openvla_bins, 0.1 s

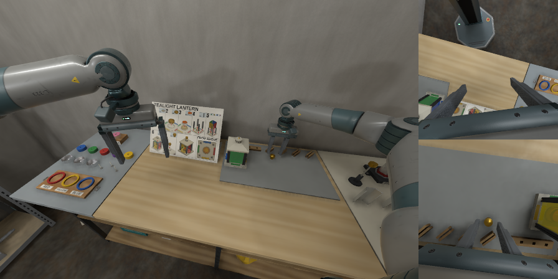R 362 68 801, 0 78 62, -98 -13 17, 50. L -208 53 466, 0 79 62, -98 13 -17, 128. Base. Camera 612, 0 -79 -62

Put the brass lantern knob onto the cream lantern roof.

128 133 132 128 128 128 101 128 128 128 128 128 128 255 128 128 128
